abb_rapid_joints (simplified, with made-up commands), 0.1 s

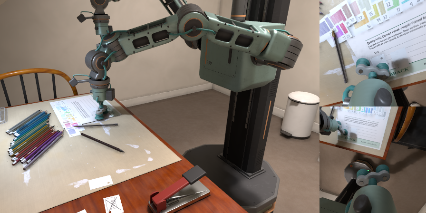R joints 149 16 25 91 34 -56 136, 573 -220 192, 4 13 -99, 47 -88 -10, 40. L joints 113 -19 24 48 35 -58 138, 671 -2 8, 4 2 -100, -61 -79 -4, 0. Torso joints 463. Camera 894 777 381, -47 -79 -40, -86 51 0
T_ROB_R: MoveAbsJ [149.0,15.7,25.2,90.9,34.5,-55.6,136.0], v10, fine, tool0;
T_ROB_R: g_MoveTo 40.0;
T_ROB_L: MoveAbsJ [113.0,-19.0,24.3,48.3,34.5,-58.2,138.3], v10, fine, tool0;
T_ROB_L: g_MoveTo 0.0;
Set_torso [463.4];

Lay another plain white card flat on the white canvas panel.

T_ROB_R: MoveAbsJ [148.8,15.7,25.2,90.7,34.5,-55.6,135.9], v10, fine, tool0;
T_ROB_L: MoveAbsJ [112.3,-19.4,23.8,47.7,34.5,-58.3,138.3], v30, fine, tool0;
